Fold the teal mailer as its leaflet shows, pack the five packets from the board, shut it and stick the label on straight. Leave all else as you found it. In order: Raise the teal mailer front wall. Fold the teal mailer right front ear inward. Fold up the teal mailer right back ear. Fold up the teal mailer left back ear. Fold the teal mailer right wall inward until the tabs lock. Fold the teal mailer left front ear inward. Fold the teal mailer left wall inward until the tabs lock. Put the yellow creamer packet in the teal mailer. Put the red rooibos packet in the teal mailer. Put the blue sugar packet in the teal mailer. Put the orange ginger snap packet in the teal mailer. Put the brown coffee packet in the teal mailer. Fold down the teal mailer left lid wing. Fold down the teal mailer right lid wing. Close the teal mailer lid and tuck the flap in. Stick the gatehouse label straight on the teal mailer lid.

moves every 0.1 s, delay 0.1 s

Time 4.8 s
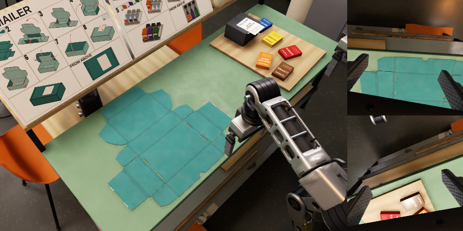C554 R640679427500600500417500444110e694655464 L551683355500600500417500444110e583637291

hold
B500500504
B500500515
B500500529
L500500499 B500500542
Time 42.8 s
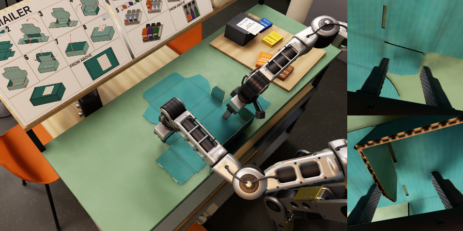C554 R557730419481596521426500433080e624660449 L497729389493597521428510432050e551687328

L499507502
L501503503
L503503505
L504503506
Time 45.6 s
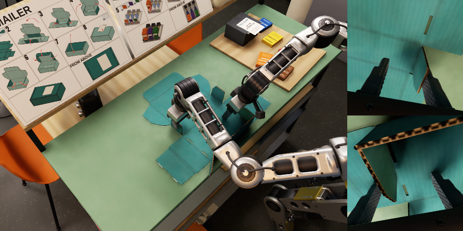C554 R557730419481596521426500433080e624660449 L509722401494599512428504431050e551687335

L500502502
L499502501499500500500
hold
L498502501500500499500
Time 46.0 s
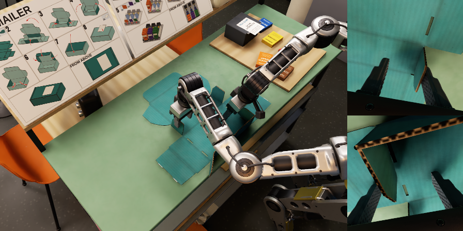C554 R557730419481596521426500433080e624660449 L510722401492599507427499431050e550686338

hold
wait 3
L498503501
L497504502
hold
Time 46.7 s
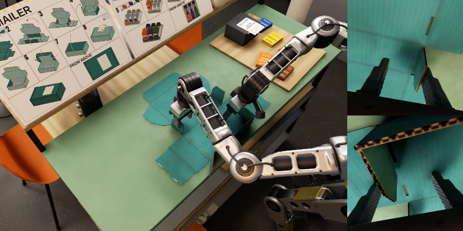C554 R557730419481596521426500433080e624660449 L509722401492599507427500431050e550686339

hold
hold
L494502499500500500460
L490502498500500499460
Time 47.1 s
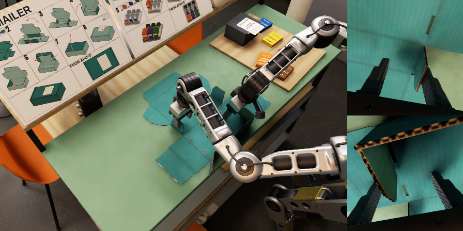C554 R557730419481596521426500433080e624660449 L509723401492599507427500431049e550686339

L489502498499500499465
L489501498
L491504502
L493505504501500497500
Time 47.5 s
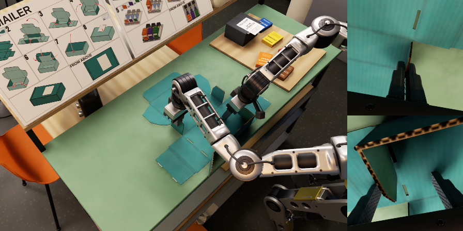C554 R557730419481596521426500433080e624660449 L504721398492600505428497431002e550684339

L495505504
R500519500
hold
L497505503501499500500
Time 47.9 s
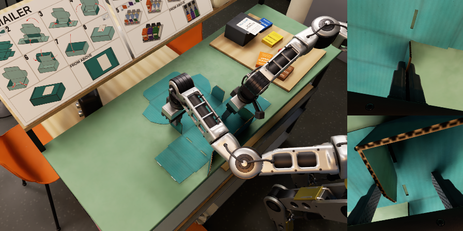C554 R557730419481596521425500434080e624660448 L503721399493600506427499432002e550683341

L499503502506499505500e500504482
L500501500511499510500
L501500498515499512500
L502499498515499513500
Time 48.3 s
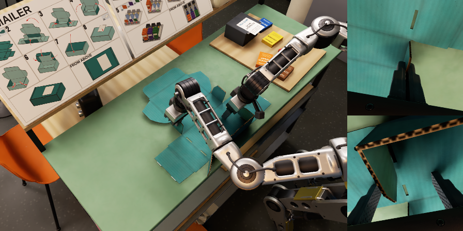C554 R557730419481596521425500434080e624660448 L504720398484598515427499432002e550685333

L502500498515499513500
L503500497515499513500
L503500497515499513500
L503500496515500513500
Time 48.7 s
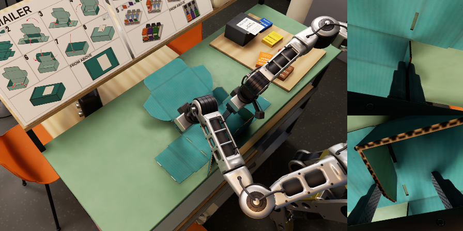C554 R557730419481596521425500434080e624660448 L506719395466587535428499431002e554689316

L504501495515500513500
L506502494513500512500
L509505491
L512510488499500498500
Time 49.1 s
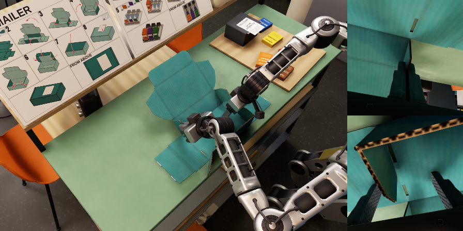C554 R557730419481596521425500433080e624660448 L509718393450570551428499431002e561688299

L515515487493500492500
L516521486489501488500
L516527487487501486500
L515531488487502486500
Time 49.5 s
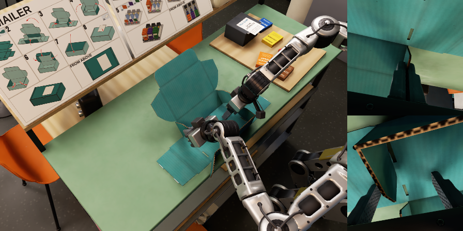C554 R557730419480596521427500432080e624660449 L512719388452575547429498430002e562685295

L515536489488501485500
L510537492490501488500
L507537495491501490500
L505535497492501490500
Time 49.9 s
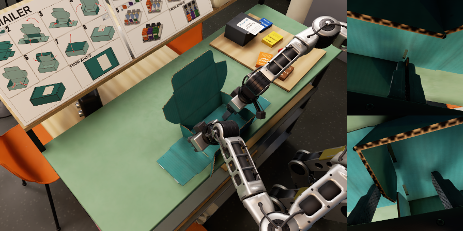C554 R557730419480596521427500432080e624660448 L517726384461584539429499430002e562685295

L503525500493501491500
L501513502494501493500
L500511502495502494500
hold
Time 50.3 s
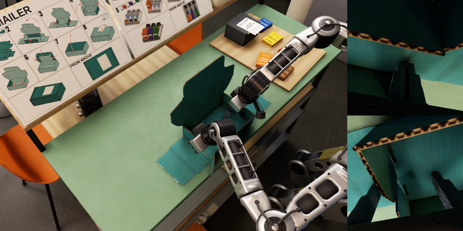C554 R557730419480596521427500432080e624660449 L518728383466588533429499430002e561686297

hold
R500505501
R499490501e501490502 Le499503504
R498469502e502479503
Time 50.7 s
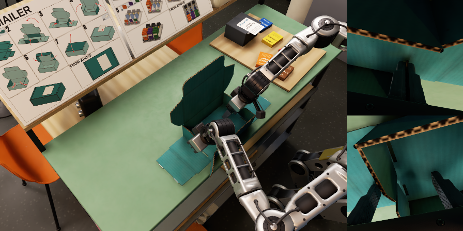C554 R557730419481596520426500432080e624660449 L518729383467588534428500431002e561686298

R498454503500499500500e504475505
R506459510e510475514
R516470518499499499500
R525483527498499499500
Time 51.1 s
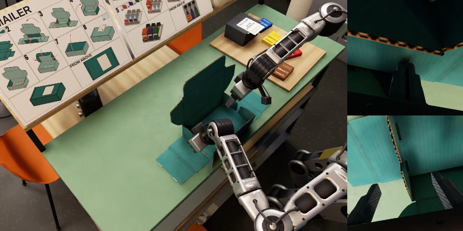C554 R559712422481596520427500431080e626650452 L517729383467588534428500431002e561686298

R532496533498500499500
R534507534495500502500
R531514533492500505500e542507546
R525520529489500508500e545514542
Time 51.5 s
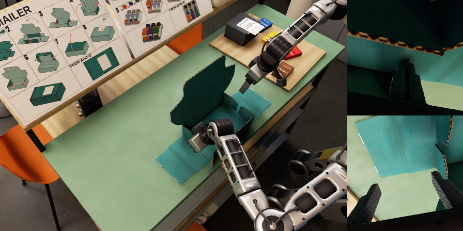C554 R574711436478597514428494431080e639648470 L517729383467588534428500431002e561686298

R519524524487500510500e547521537 L502511500497500497500
R516527522486499511500e548524531
R515525521487499511500e547526525
R512521517489500510500e541524517
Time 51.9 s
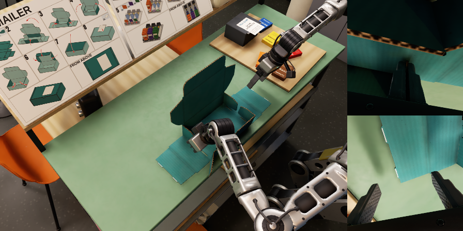C554 R582721447463593495431469434080e659655486 L517729384467588534428499431002e561686298

R509516513491500508500e531518510
R505510507e517509505
R501504503e504502501
hold
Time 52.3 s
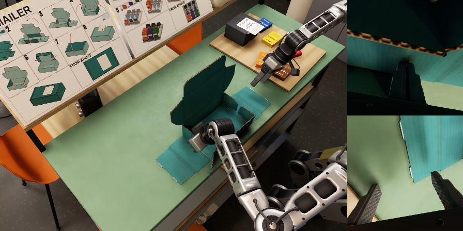C554 R586726451454588486435456438079e673663492 L517729384467588534428499431002e561686298

hold
R499508500499501501460 L502512499504500494500
R498511498497501502460 L502513499511500492500
R496510495496500503460 L502512499508501493500
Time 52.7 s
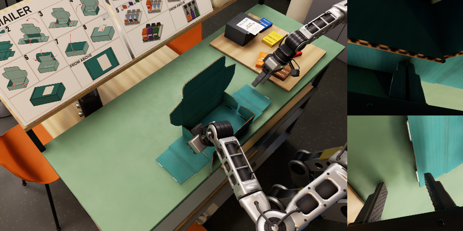C554 R586727451453587485435454439043e674664492 L517729384469586540428506431002e562685297

R495509495497500503461
R494507495 L502510500498500496500
R493502495
R492501494
